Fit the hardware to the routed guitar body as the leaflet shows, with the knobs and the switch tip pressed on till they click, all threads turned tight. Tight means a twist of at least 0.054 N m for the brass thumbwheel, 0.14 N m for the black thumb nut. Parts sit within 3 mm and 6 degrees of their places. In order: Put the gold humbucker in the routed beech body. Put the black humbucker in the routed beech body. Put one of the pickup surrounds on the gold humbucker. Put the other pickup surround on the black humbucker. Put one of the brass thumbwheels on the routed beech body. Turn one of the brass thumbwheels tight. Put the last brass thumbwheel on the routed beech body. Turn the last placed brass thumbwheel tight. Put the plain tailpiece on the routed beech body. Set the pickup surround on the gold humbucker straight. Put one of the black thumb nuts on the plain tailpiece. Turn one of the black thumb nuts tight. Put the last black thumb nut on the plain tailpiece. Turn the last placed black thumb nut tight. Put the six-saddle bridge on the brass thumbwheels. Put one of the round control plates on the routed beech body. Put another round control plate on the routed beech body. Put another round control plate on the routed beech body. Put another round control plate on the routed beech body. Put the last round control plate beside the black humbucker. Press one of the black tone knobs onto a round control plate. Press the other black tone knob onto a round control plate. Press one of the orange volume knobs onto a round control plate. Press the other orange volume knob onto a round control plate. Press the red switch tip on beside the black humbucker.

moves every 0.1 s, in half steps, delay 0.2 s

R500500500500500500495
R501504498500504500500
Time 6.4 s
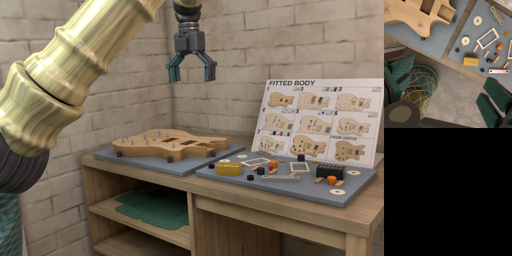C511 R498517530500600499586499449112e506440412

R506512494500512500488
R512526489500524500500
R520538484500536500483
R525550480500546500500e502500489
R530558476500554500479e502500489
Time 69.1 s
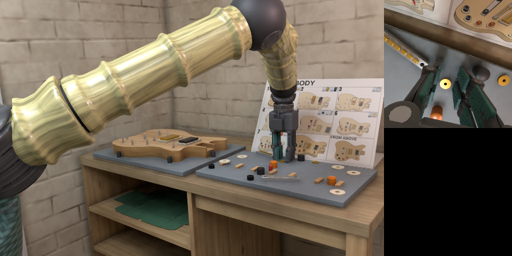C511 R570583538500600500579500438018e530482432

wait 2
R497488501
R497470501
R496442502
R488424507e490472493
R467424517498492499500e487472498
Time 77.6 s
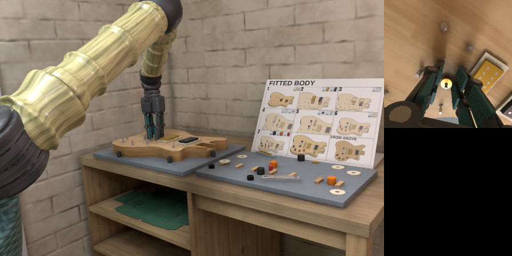C511 R458572601500600499597500476025e482471491

R483500496500388500500e528532497
R487500494500388500500e527530496
R489500491500390500500e528528494
R489500488500392500500e528528494
R492500487500392500500e526526493
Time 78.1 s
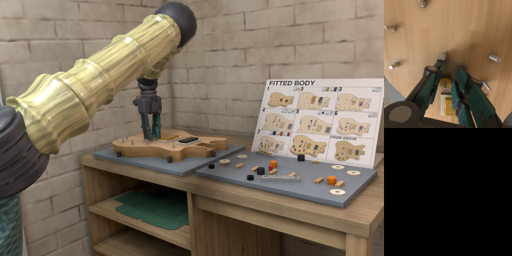C511 R455572600501600499569500573025e490479490

R496500488500394500500e527528491
R499500487499394502500e525526490
R502500487499394502500e525526490
R502502487500394500500e525528490
R505502489500396500500e524526489
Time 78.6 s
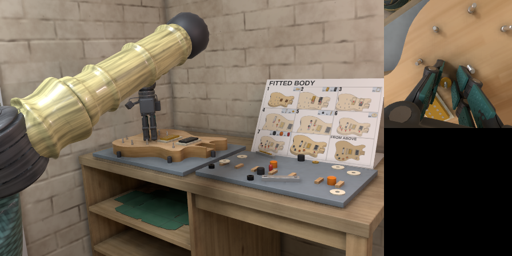C511 R454571597500600499474501597025e497486488

R508502491500398500500e523528491
R507502493500406500500
R508502496500420500500
R505500496499446502500
R501500498499476502500
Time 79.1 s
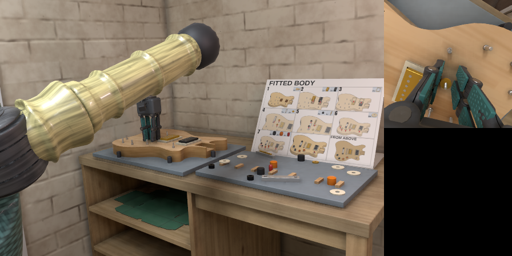C511 R456572594501600500408501539025e503492486

R500500500500494500491
R500500500
hold
hold
R497500501500524500500e499500502
R492500504500566500500
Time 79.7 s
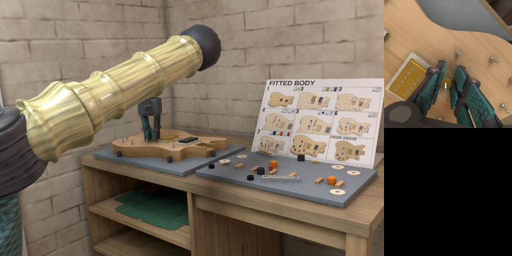C511 R456572594500600499404500528019e503493486

R490500508500594500500e483480508
R489500510500602500500e480478508
R492500512500604500500e479478510
R494500513501606498500e476474511
R497500512499606497500e473474511
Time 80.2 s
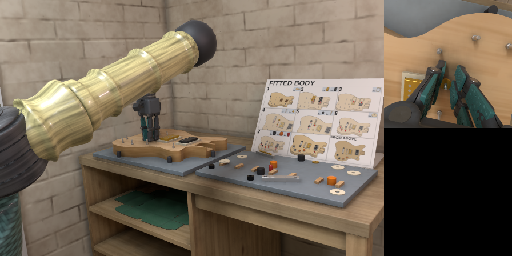C511 R454572596500600499447500585019e499488488

R498500513500606500500e475474510
R501500513500606500500e475474510
R506500513501608498500e475476510
R507500512501610498500e474472507
R511500509501610498500e472470506
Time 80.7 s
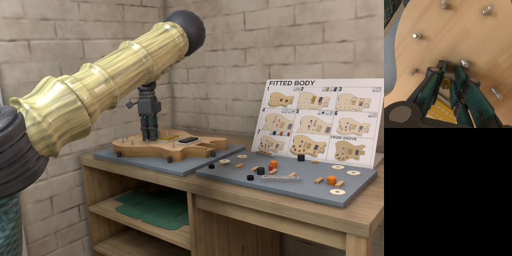C511 R454572599500600499544501590019e492481490

R512500508501612498500e472470506
R514500504499612497500e471468505
R513500502498610499500e469466504
R513500499500610500500e471466500
R512498496499608497500e469466499
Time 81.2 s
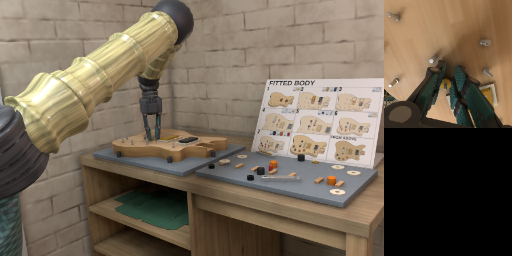C511 R457572601500600499600500505019e485473492

R510498495499592497500e471470500
R508498496499570497500e476476501
R504498498499540497500e483484501
hold
R500498500500502500500
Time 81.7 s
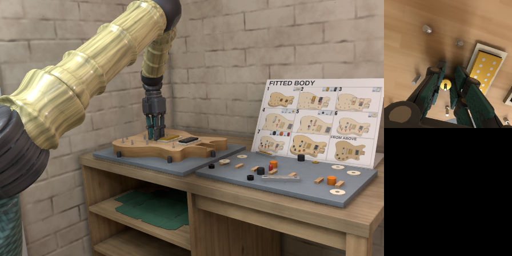C511 R460572600500600499570499429019e478466491

hold
R500498500500500500510
R500498500500500500505
hold
hold
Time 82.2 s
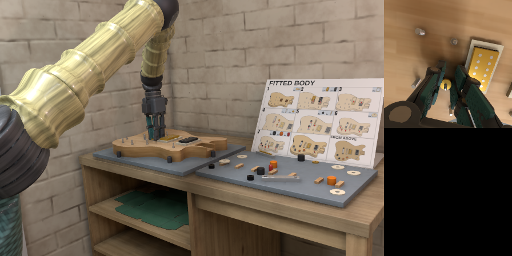C511 R460572600501600500569499427027e478465491

R500502500499492502500
R495502504499452502500
R490500508499410502500
R488498507500392500500e533536500
R486498503500388500500e535536497
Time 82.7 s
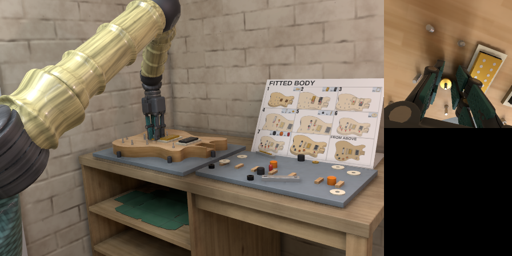C511 R459572601501600499590499456024e481469492

R484498499500388500500e531534496
R485498497500390500500e528532497
R487500494499390502500e527530496
R489500491499388502500e528528494
R490502489500390500500e529528493
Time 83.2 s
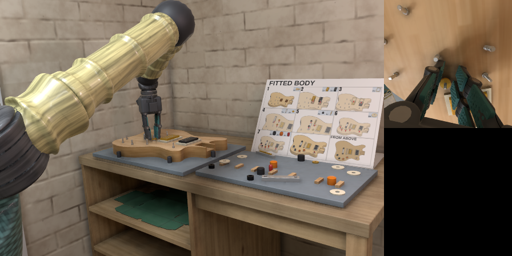C511 R455571601501600499583500557024e489478491

R492500487500394500500e527526491
R494500487499394502500e525526490
R499500487500394500500e525526490
R500500488502394501500e527526489
R502502487499394502500e524526489
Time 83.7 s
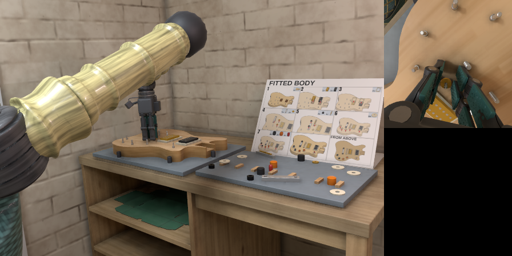C511 R454571597501600499494501600024e496485489

R508500488500396500500e523526491
R508502491500398500500e523526491
R508504491500406500500e519524493
R508502496500420500500e514518493
R505502496499446502500e509514497
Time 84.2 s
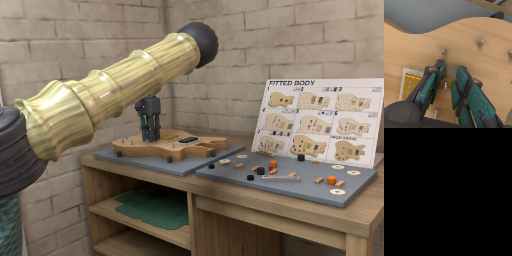C511 R456572594501600500414501551024e503492486

R503502499500476500500
R502502501500494500492
hold
hold
hold
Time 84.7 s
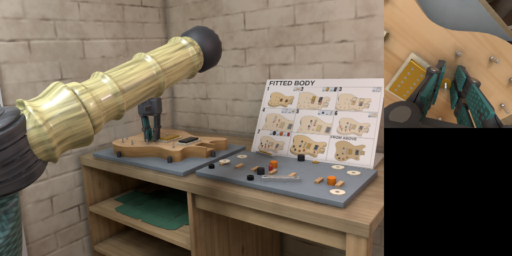C511 R456572594500600499404500528019e504494486

R497500501500526500496
R492502504500566500500e489486505
R490502508498594499500e482482510
R491502511498604499500e479478510
R492502512501606498500e479478510
R494502513501606498500e477474509
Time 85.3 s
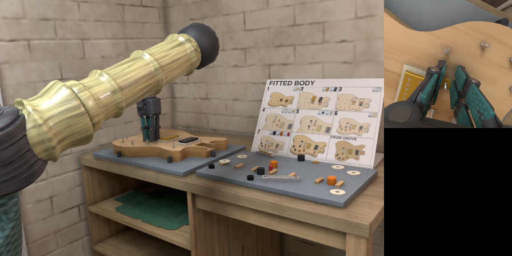C511 R455572595500600499431501573019e500490487

R497502512500606500500e475474510
R500500514500606500500e476474508
R503502514501606498500e475474510
R504502512501608498500e473472509
R507500512501610498500e474474507
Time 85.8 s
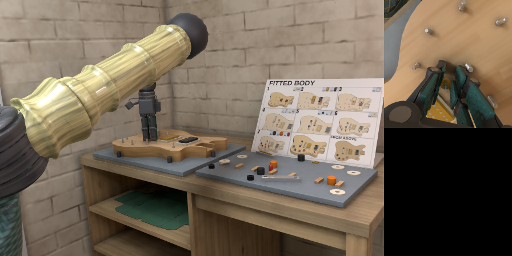C511 R454572598500600499525501597019e494483490

R511500509500610500500e474472507
R512500508500610500500e472470506
R514500504499612497500e472470506
R513500502499612497500e472468503
R513500499501610498500e471464500
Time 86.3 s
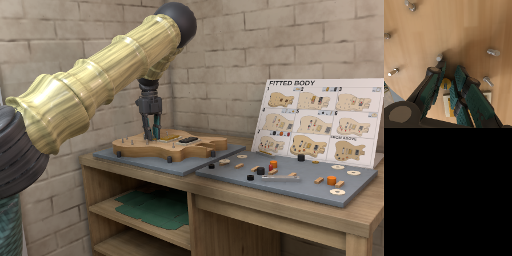C511 R456572601500600499597501526019e486475491

R512500496501608498500e468464501
R511500495498592499500e471470500
R506500494498570499500e477478502
R504500498498540499500
hold
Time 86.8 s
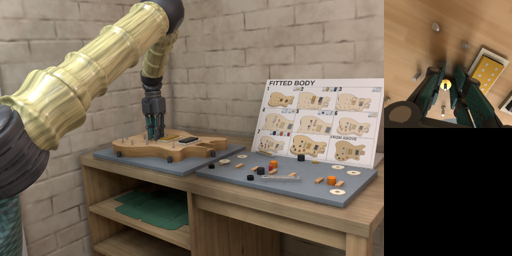C511 R460572600500600499577500436019e480467491

hold
R500500500501500498510
R500500500501500498506
R500500500500500500500
hold
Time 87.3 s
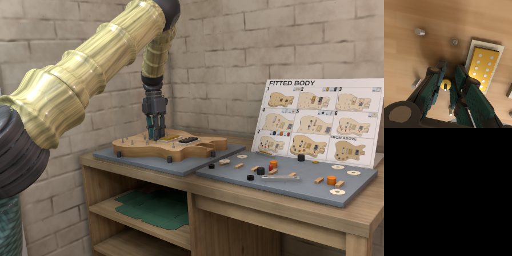C511 R460572600501600499569499427027e478467492

R500500500500492500500
R496498502500452500500
R491496506500412500500e526528500
R487498506500394500500e532536499
R486498503500388500500e531536501
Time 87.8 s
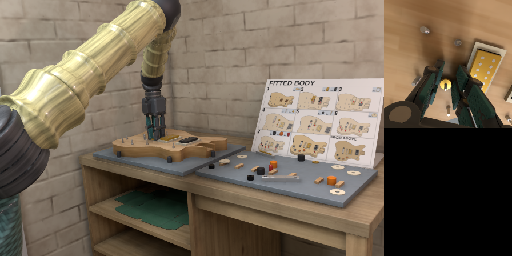C511 R459572600501600499585499447025e482470491

R486498500500388500500e529532500
R485498497500388500500e527530499
R486500493499388502500e527530496
R488500492499390502500e525528495
R489500491500392500500e526528493
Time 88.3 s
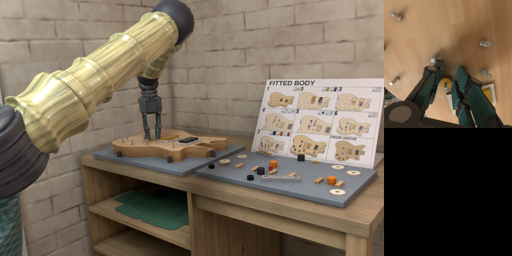C511 R456572601501600499588500548025e489478491

R493500488500394500500e527526491
R494502487499394502500e525526490
R499500487499394502500e525526490
R502500487500394500500e527526489
R502500487500394500500e524526489
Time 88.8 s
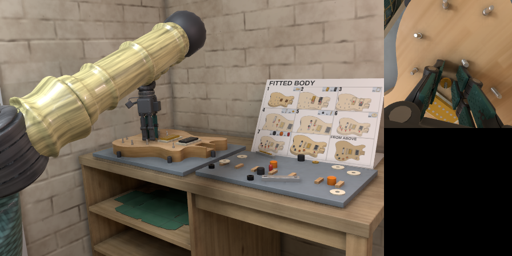C511 R454572598501600499504501600025e496486489

R505502489499396502500e522524488
R508504491499398502500e521524490
R507504493500406500500e520524492
R509502494500420500500e516522494
R507502497499446502500e511514495
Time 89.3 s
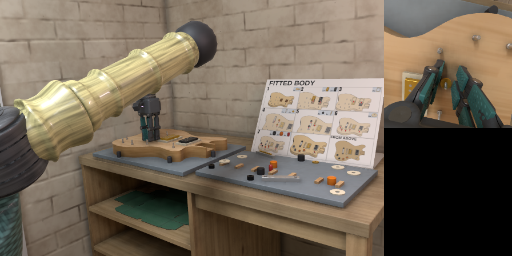C511 R455572595501600499419501559025e502492486

R503502499500476500500
R500500500500494500491
hold
R500500500
hold
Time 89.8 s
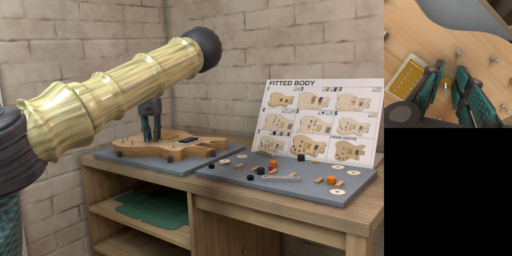C511 R456572594500600499404501528018e504494486

R497500501500524500500
R493500503500564500500e489488505
R491500506499592497500
R490500508499602497500e479478510
R491500511500602500500e482480510
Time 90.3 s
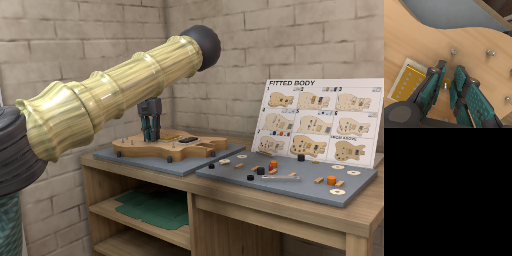C511 R455572595500600499418501557018e501491487

R494500513500604500500e479478510
R497500512501606498500e476476511
R498500513501606498500e476474508
R501500513500606500500e475474510
R504500512500608500500e475474510
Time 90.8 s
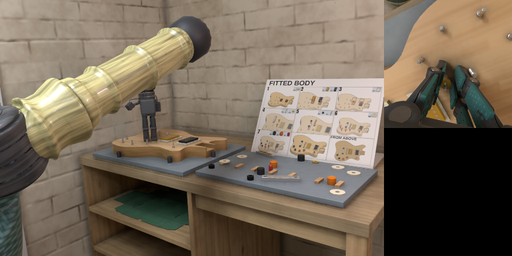C511 R454572598501600499503501600018e495485489

R507500512501610498500e476474508
R510500511501610498500e474472507
R512500508501610498500e472470506
R513500506499612497500e473472504
R513500502499612497500
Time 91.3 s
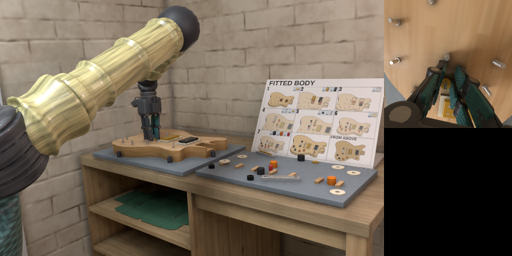C511 R456572601500600499588501548018e488478491

R513500499501610498500
R512500496501608498500e472464499
R511500495501594498500e477472499
R508500496498574499500e478478500
R504500498498542499500
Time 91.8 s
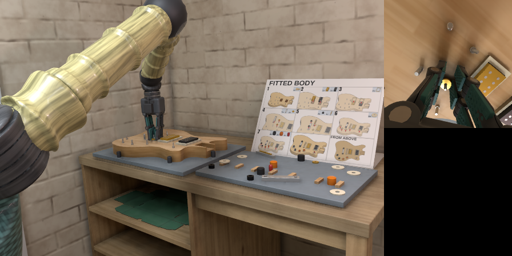C511 R459573600500600499585500448018e481469491

R501500498501514498500
R500500500501502498500
hold
R500500500500500500506
hold
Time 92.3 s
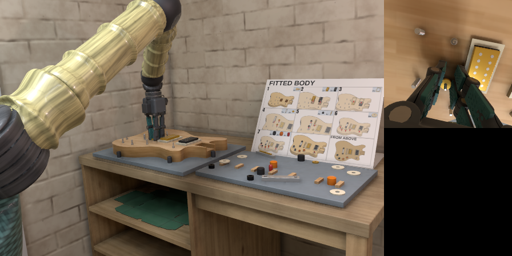C511 R460573600500600499568499427018e479467491

hold
hold
R500500500500494500500
R495498504500456500500
R491496506500414500500e523526501
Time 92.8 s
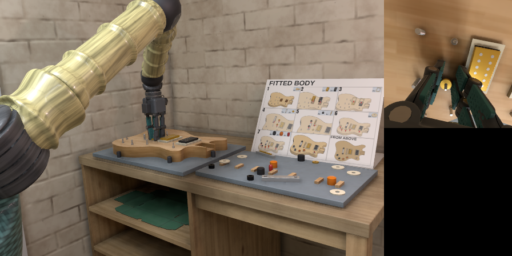C511 R460573600500600499569499428023e480467491

R488496507498394499500e531536501
R488496504500388500500e531536501
R486498500500388500500e527532499
R483498496500390500500e525530498
R486500496500390500500e527530496
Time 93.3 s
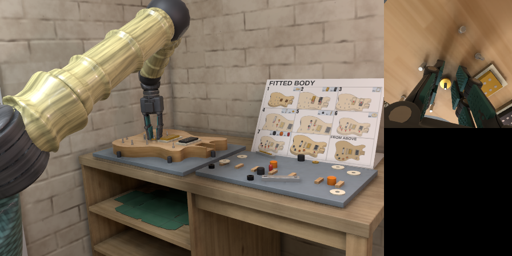C511 R457572601501600499600499505024e487475491

R488500492499388502500e525528495
R490500489499390502500e526528493
R493500488500394500500e527528491
R494500487500394500500e524526492
R496500488499394502500e524524489
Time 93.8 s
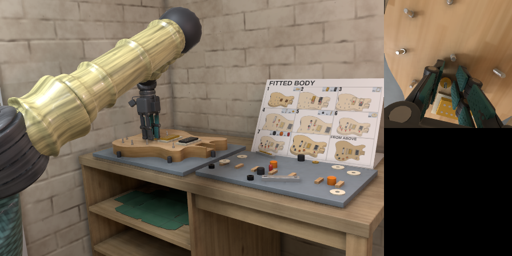C511 R454571599501600499545500589024e494483490

R500500488499394502500e524524489
R503502488500394500500e525528490
R506502487500396500500e524524489
R508504488499398502500e523528491
R507504493499404502500e518522490
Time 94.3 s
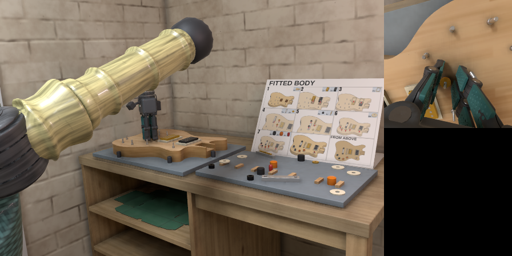C511 R454572596501600499448501585024e500490487

R508504496500418500500e514518493
R507502497500442500500e511514495
R504502498500474500500
R503500499500494500492
R500500500
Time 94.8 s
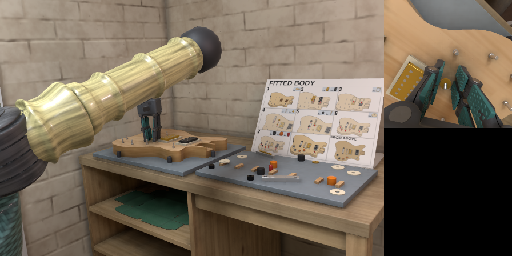C511 R456572594501600499404501529024e504495486

hold
hold
R497500501500520500500
R493500503500560500496e489486505
R491502506500590500500e485482509
